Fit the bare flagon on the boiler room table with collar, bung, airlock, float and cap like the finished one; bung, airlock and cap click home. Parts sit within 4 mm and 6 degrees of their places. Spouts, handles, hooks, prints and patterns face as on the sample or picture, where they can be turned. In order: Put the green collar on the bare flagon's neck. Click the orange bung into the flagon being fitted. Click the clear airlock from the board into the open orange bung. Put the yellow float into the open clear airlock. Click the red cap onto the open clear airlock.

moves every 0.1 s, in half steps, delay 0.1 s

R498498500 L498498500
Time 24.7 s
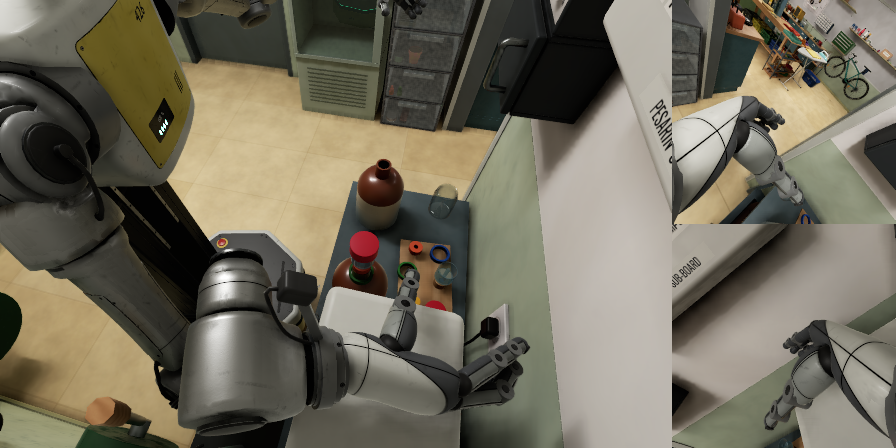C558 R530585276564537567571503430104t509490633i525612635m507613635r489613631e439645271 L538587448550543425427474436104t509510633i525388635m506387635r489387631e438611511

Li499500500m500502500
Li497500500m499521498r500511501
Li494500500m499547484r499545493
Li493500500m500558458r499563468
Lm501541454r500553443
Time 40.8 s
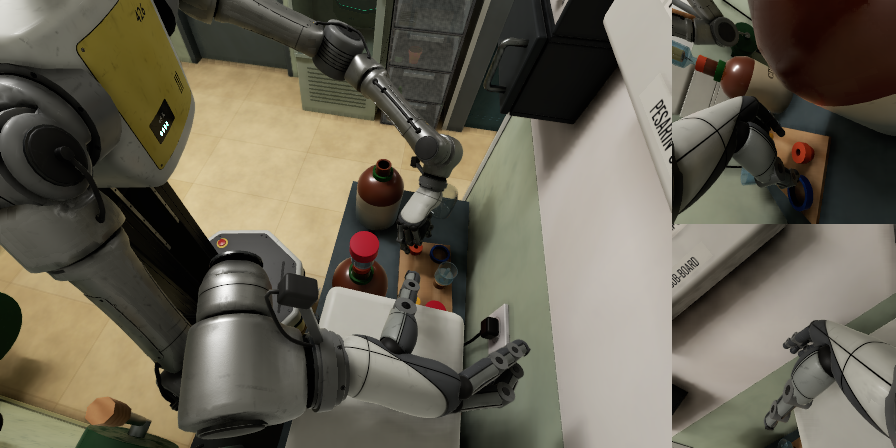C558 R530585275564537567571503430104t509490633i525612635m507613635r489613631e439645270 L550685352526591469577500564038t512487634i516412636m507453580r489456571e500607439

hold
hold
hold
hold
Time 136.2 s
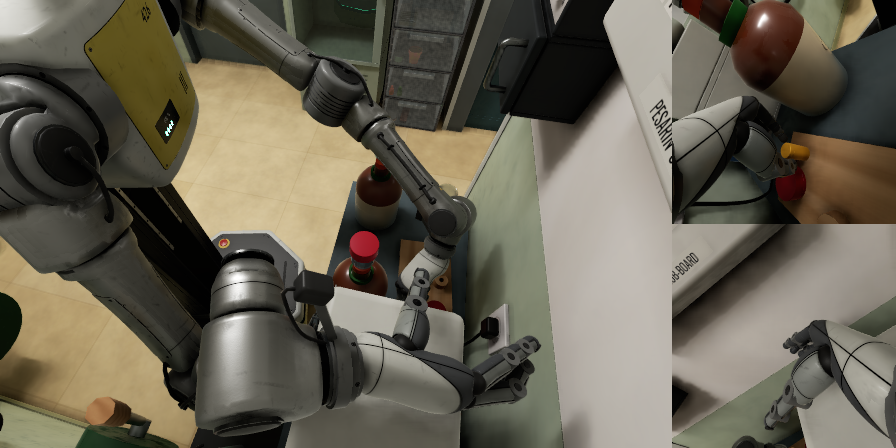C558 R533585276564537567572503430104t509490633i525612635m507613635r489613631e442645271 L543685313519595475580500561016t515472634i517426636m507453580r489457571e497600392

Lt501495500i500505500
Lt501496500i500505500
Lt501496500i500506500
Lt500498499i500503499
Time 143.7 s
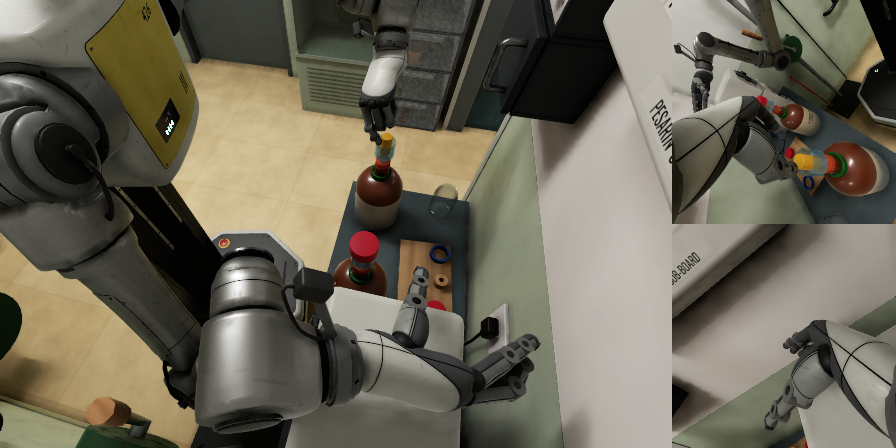C558 R533585276564537567572503430104t509490633i525612635m507613635r489613631e442645271 L522616379527595484548501587029t513481634i516417635m507454576r489456567e495553489

L497510406500494500500t499508500i500492500m499499504
L509532404500492500500t499505500
Re502500502 L513544407500492500500e547538414
L517554413498492500500m500500501
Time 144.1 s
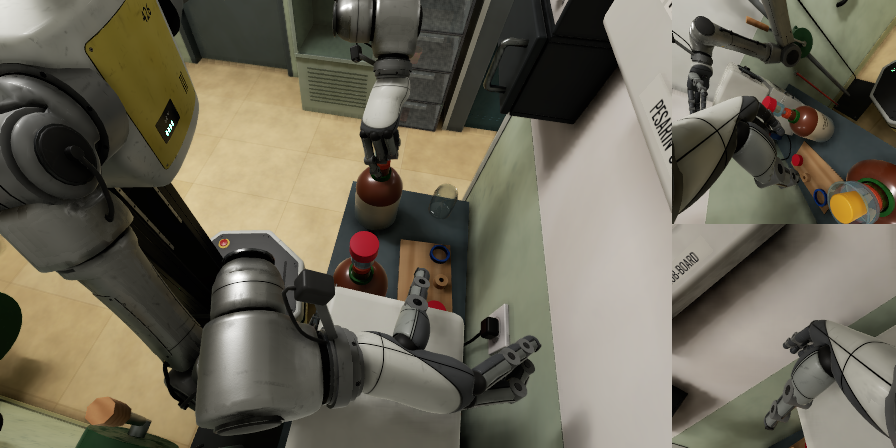C558 R533585276564537567572503430104t509490633i525612635m507613635r489613631e442645271 L523620361527595487545500589041t512488634i516410635m506453579r489457571e504557476

L521560417498492498500
L524564421498490498500
L526566423498490498500
L528568427500490498500
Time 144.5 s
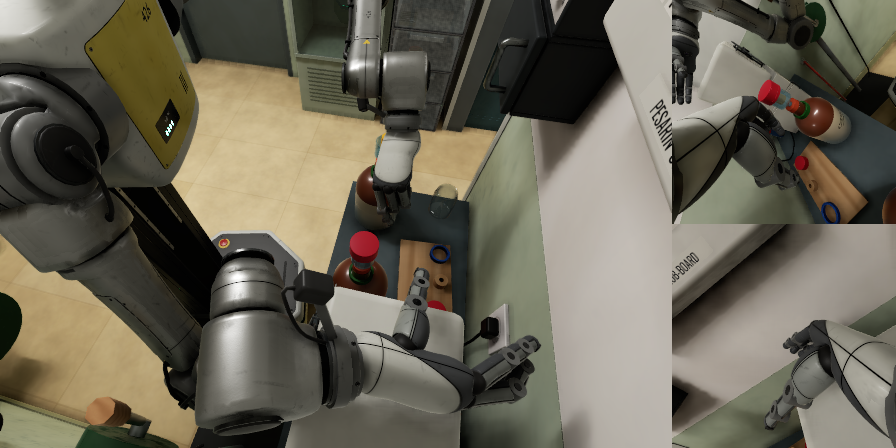C558 R533585276564537567572503430104t509490633i525612635m507613635r489613631e442645271 L529635340527596488538500593042t512489634i516409635m506453580r489457571e512571453

L530570430500490498500
L532572434498492498500
L534574436498494498500
L535578440498496498500
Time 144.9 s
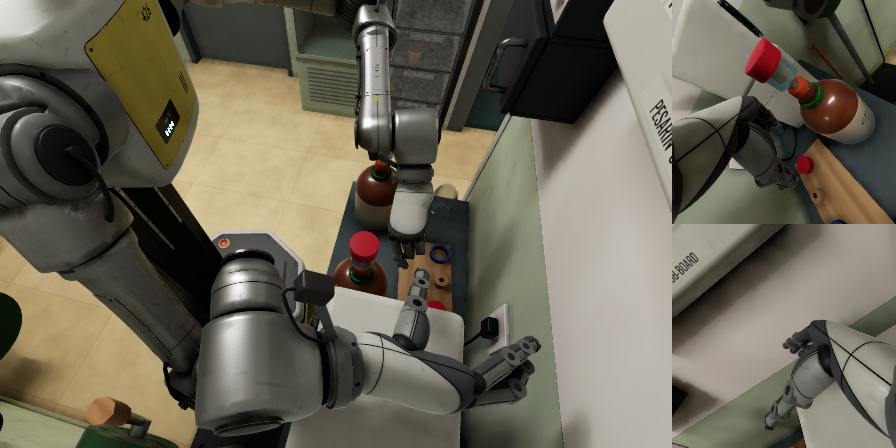C558 R533585276564537567572503430104t509490633i525612635m507613635r489613631e442645271 L537651325527596491532500595042t512489634i516409635m506453580r489457571e512583435

L537578444498496498500
L541580448
L543582454
L546582463
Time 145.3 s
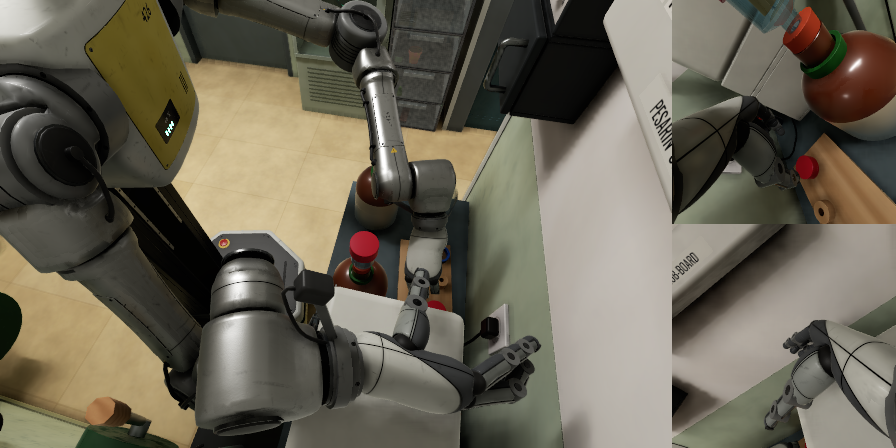C558 R533585276564537567572503430104t509490633i525612635m507613635r489613631e442645271 L545669312527596491531500595042t512489634i516409635m506453580r489457571e509592417

L550580473
L541570488
L528556500
L516534507
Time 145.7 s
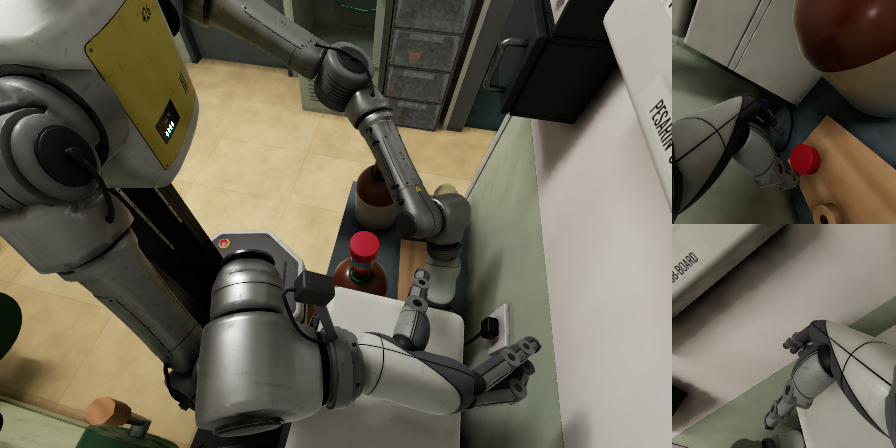C558 R533585276564537567572503430104t509490633i525612635m507613635r489613631e442645271 L555684308528596490531501595042t512489634i516409635m506453580r489457571e500601399

hold
hold
hold
hold
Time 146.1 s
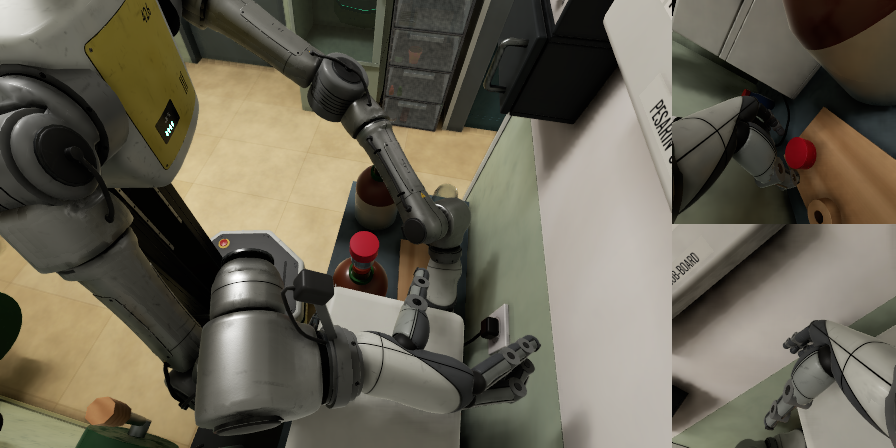C558 R533585276564537567572503430104t509490633i525612635m507613635r489613631e442645271 L555686309528595490531500595042t512489634i516409635m506453580r489457571e499602397

hold
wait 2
L496496506
hold
L496496504
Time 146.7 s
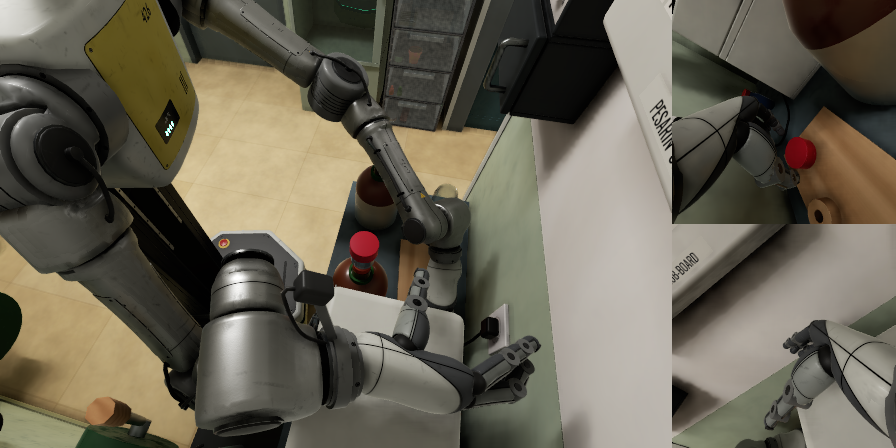C558 R533585276564537567572503430104t509490633i525612635m507613635r489613631e442645271 L555686309528595490531500595042t512489634i516409635m506453580r489457571e499602398

hold
hold
L496508502
L494522502
L496526502
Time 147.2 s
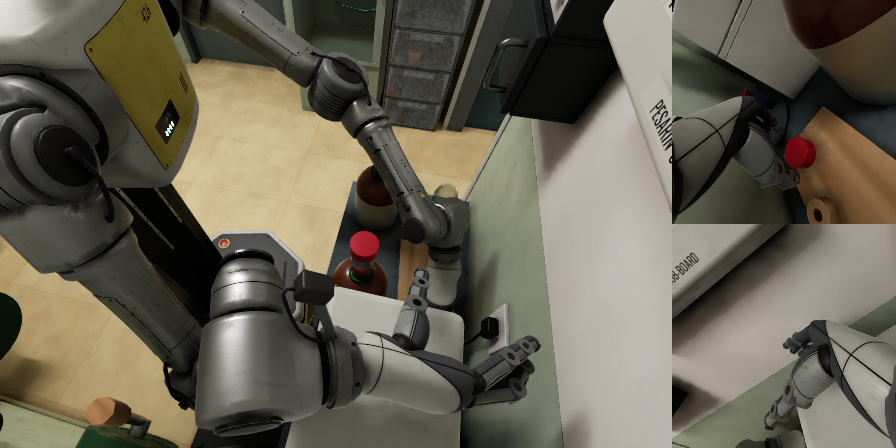C558 R533585276564537567572503430104t509490633i525612635m507613635r489613631e442645271 L555687309528595490531500595042t512489634i516409635m506453580r489457571e499603397

L496520502
L494510504
hold
hold
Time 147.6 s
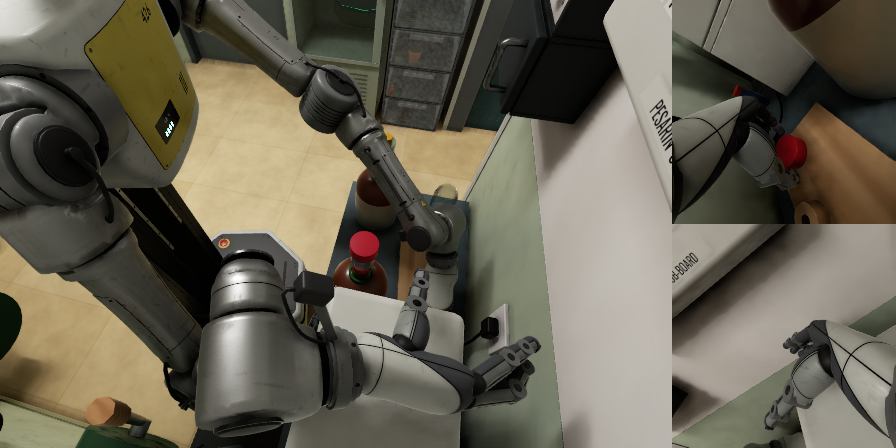C558 R533585276564537567572503430104t509490633i525612635m507613635r489613631e442645271 L555692309528595490531501595042t512489634i516409635m506453580r489457571e495605392

L496496504
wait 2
Lt500501500i500502500
Lt500498500i500505500
Li500505500
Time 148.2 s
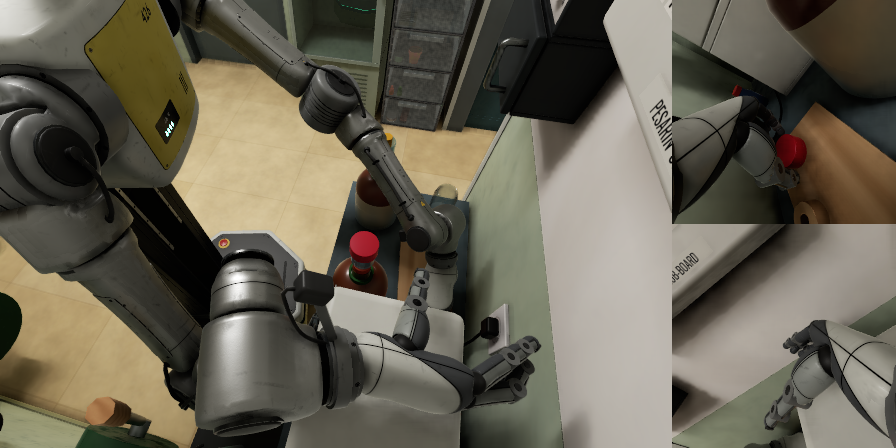C558 R533585276564537567572503430104t509490633i525612635m507613635r489613631e442645271 L555692309528595490531500595042t512489634i516410635m506453580r489457571e495605392

Li500505500
Li500505500
Lt500499500i500505500
Lt500498500i500505500
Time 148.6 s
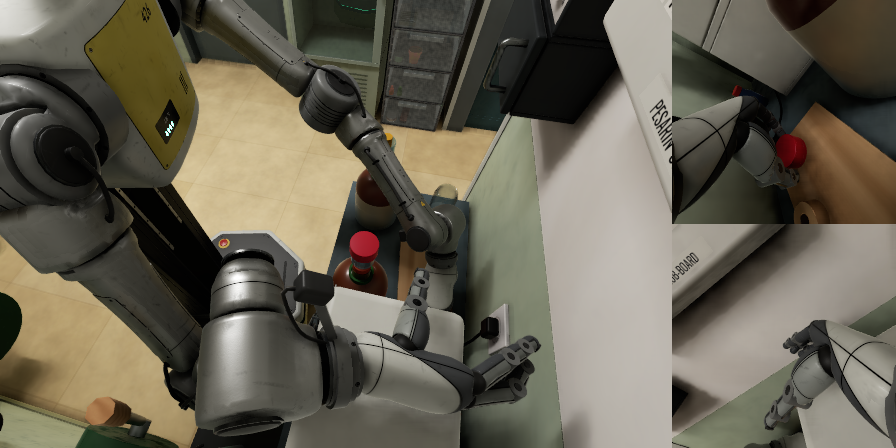C558 R533585276564537567572503430104t509490633i525612635m507613635r489613631e442645271 L555692309528595490531500595037t512487634i516416635m506453580r489457571e495605392

Li500505500
Lt501497500i500505500
Li500505500
Lt500496499i500505499
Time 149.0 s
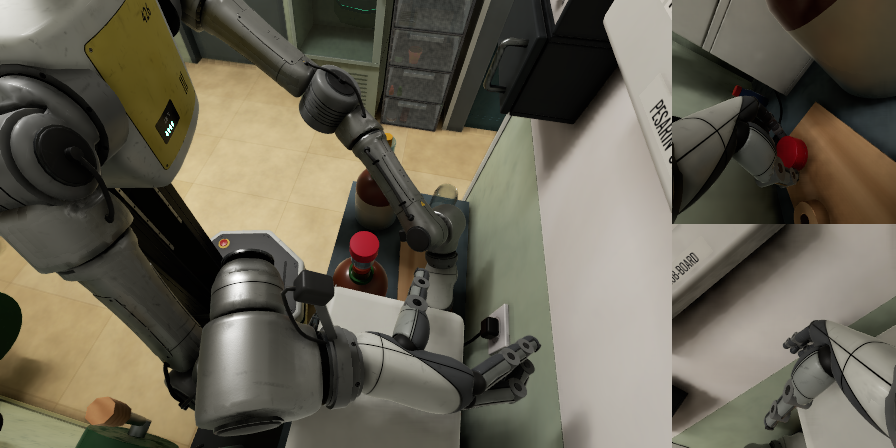C558 R533585276564537567572503430104t509490633i525612635m507613635r489613631e442645271 L555692309528595490531500595033t513486634i517421636m506453580r489457571e495605392

Lt500487498i501513497m500500497r500500498
Lt501478496i502521494r500500497
Lt501477496i502521494m500500496r500500497
L496492502t502475496i503523494m500500497r500500497
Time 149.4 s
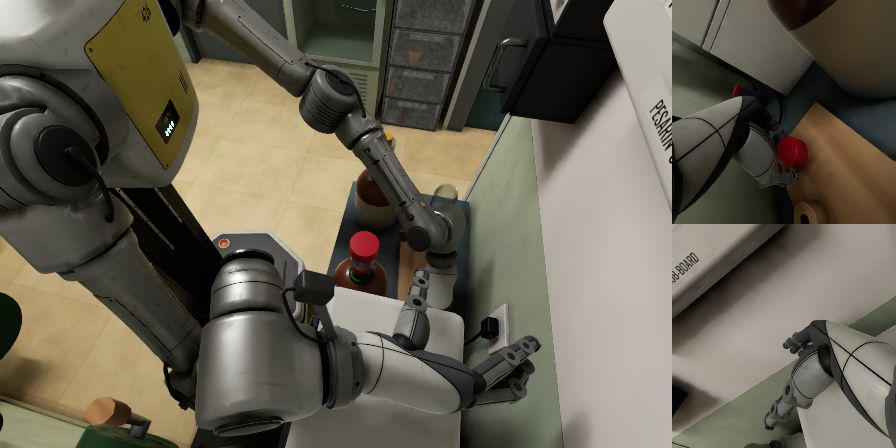C558 R533585276564537567572503430104t509490633i525612635m507613635r489613631e442645271 L555692309528595490531500595030t513485634i516423635m507453578r489456569e495605392

L496472502t501476496m500500497r500500497
L494448504t501476496m500500497r500500497e536472544
L489422509500504498500t501476496m500500497r500499497
L481404517500506500500t501476496m500500497r500499497
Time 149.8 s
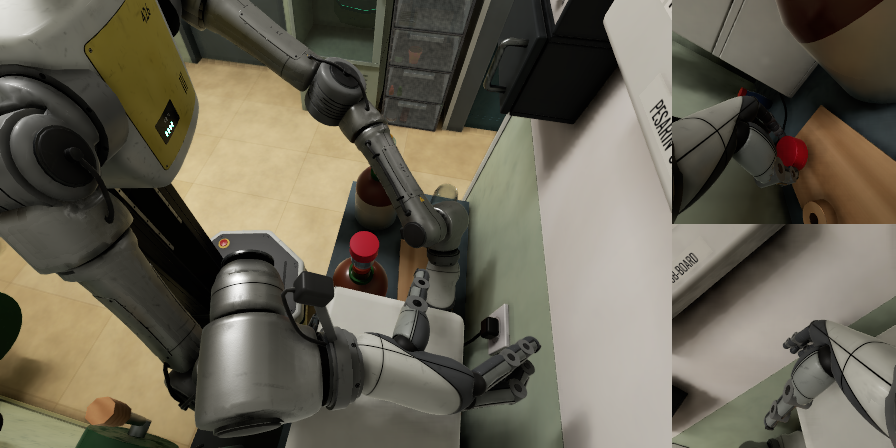C558 R533585276564537568572503430104t509490633i525612635m507613635r489613631e442645271 L555684309529595491531500595030t513484634i517423635m507453573r489456565e502599402

L470400532t501476496m500500497r500499497
L463402548500506502500t501476496m500500497e543436595
L458410562500508502500t501476496m500499497r500499498e533440596
L456420572500506502500t501476496e520448599
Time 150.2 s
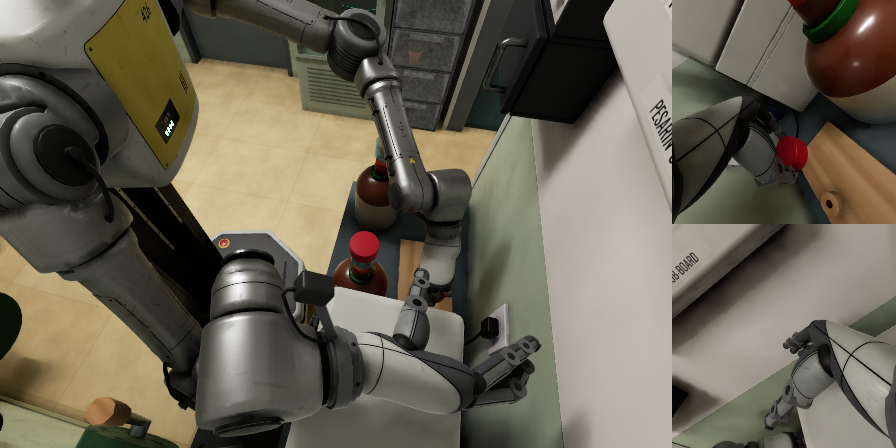C558 R533585276564537568572503431104t509490633i525612635m507613635r489613631e442645271 L548664316529595490535500594030t513484634i516423635m507453570r489455562e512585423

L453430580500506502500t501476496i503524494r500498499e513454597
L453438586500508502500t501476496e505458596
L457440588500508502500t501476496e497460598
L459440590500508502500t501476496e491460594
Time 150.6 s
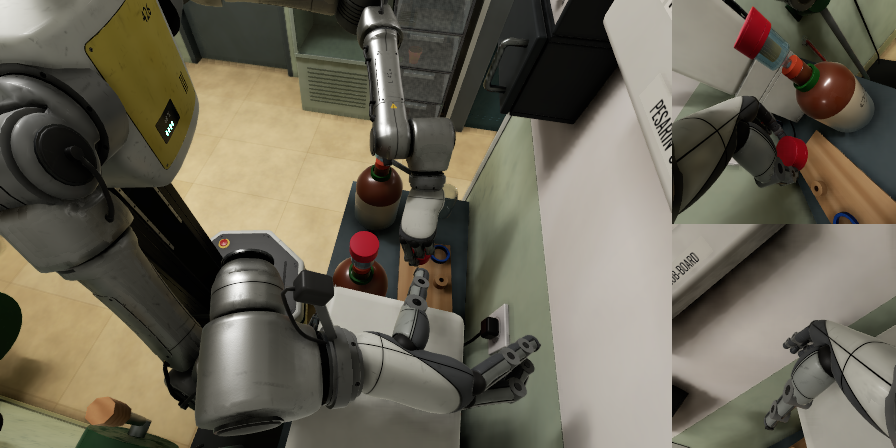C558 R533585276564537568572503431104t509490633i525612635m507613635r489613631e442645271 L539649334528595488540500592030t513484634i517423636m507452568r489453560e513575445

L461438588500508502500t501476496e487450587
L467434586500508502500t501476496e483444581
L473426581500506502500t501476496e478446579
L480418577502506500500t501476496
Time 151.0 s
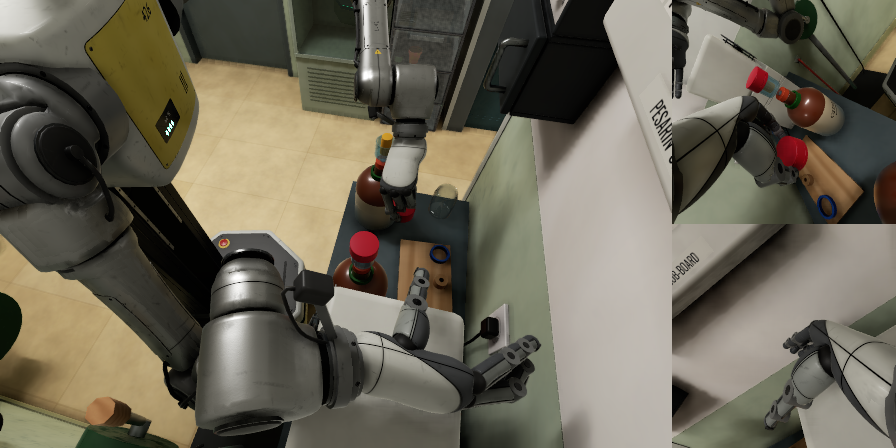C558 R533585276564537568572503431104t509490633i525612635m507613635r489613631e442645271 L531635352527595486544501590030t513484634i517423636m507452568r489453560e509564465

L486416577502506500500t501476496
L490420580500506502500t501476496
L489438588t501476496
L489460594t501476496
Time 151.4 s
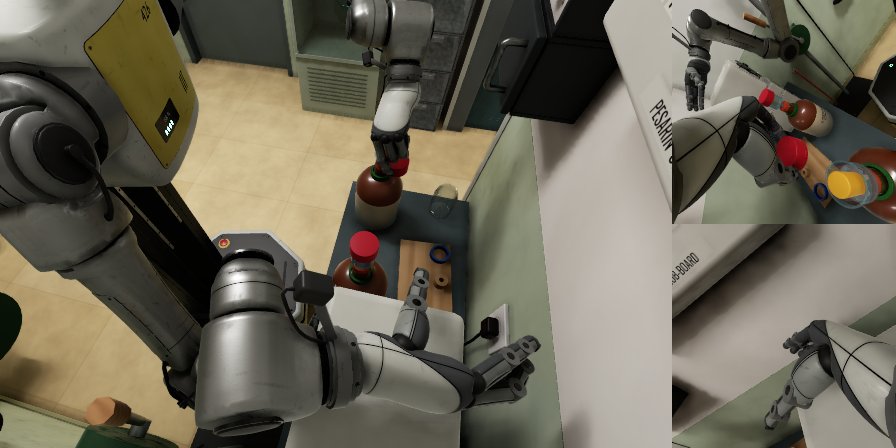C558 R533585276564537568572503431104t509490633i525612635m507613635r489613631e442645271 L528618369527595485548501588030t513484634i517423636m507452568r489453560e500553482

L487484581502502500500t501476496e457486560
L489500561t501476496e468490540
L494502532t501476496
L499500510t501476496
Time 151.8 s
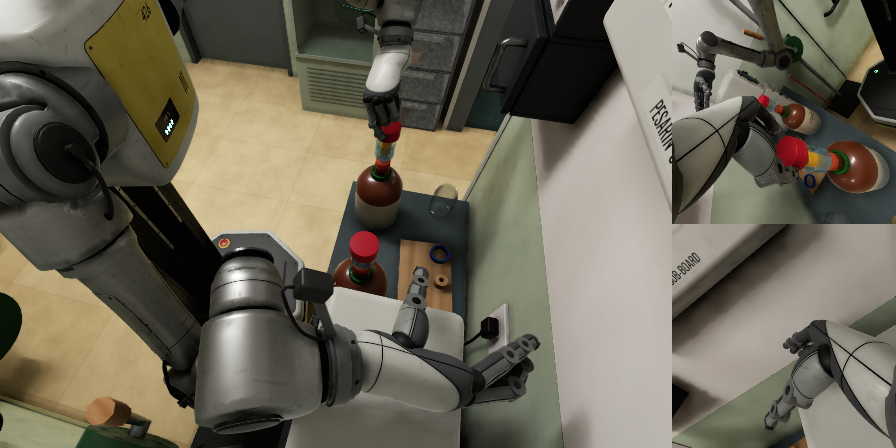C558 R533585276564537567572503430104t509490633i525612635m507613635r489613631e442645271 L525616385527595485548500587030t513484634i517423636m507452568r489453560e493550492

Lt501476496
Lt501476496
Lt501476496
Lt501476496
